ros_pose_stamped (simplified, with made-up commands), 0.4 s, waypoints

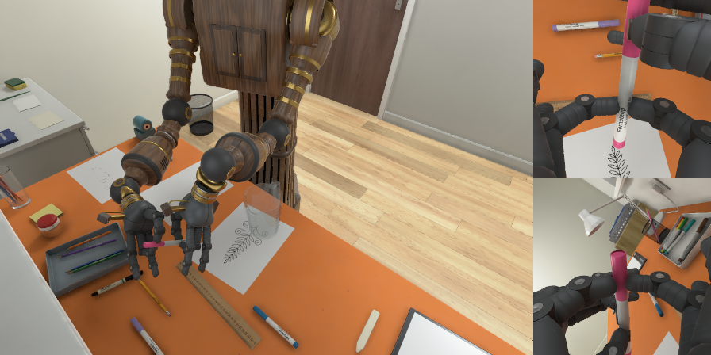R 763 69 218, 53 85 3, 50 -28 -82, 5, tips 0 -13 128, 23 78 145, 0 10 130, -23 78 145. L 719 92 178, 45 -31 -84, -52 -85 3, 5, tips 0 14 128, 23 -78 145, 0 -9 129, -23 -78 145. Camera 1063 459 802, -69 -28 -66, -37 93 0
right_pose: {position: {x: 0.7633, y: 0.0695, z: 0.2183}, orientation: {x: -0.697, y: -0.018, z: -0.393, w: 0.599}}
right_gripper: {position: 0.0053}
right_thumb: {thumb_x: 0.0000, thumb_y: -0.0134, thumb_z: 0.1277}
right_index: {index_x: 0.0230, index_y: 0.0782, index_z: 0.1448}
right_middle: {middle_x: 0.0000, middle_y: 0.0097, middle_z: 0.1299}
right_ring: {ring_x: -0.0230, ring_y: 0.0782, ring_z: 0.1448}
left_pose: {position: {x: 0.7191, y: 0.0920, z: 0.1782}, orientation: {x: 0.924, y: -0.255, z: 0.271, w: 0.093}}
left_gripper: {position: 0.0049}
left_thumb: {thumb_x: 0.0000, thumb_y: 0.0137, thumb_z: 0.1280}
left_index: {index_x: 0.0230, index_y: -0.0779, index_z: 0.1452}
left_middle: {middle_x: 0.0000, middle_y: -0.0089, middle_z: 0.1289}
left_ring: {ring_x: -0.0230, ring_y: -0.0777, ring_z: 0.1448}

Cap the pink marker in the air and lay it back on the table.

right_pose: {position: {x: 0.7568, y: 0.0732, z: 0.2127}, orientation: {x: -0.698, y: -0.018, z: -0.391, w: 0.600}}
right_gripper: {position: 0.0000}
right_thumb: {thumb_x: 0.0000, thumb_y: -0.0002, thumb_z: 0.1190}
right_index: {index_x: 0.0230, index_y: 0.0783, index_z: 0.1447}
right_middle: {middle_x: 0.0000, middle_y: -0.0130, middle_z: 0.1138}
right_ring: {ring_x: -0.0230, ring_y: 0.0783, ring_z: 0.1447}
left_pose: {position: {x: 0.7208, y: 0.0909, z: 0.1809}, orientation: {x: 0.923, y: -0.254, z: 0.274, w: 0.094}}
left_gripper: {position: 0.0000}
left_thumb: {thumb_x: 0.0000, thumb_y: -0.0003, thumb_z: 0.1180}
left_index: {index_x: 0.0230, index_y: -0.0778, index_z: 0.1453}
left_middle: {middle_x: 0.0000, middle_y: 0.0110, middle_z: 0.1169}
left_ring: {ring_x: -0.0230, ring_y: -0.0774, ring_z: 0.1446}
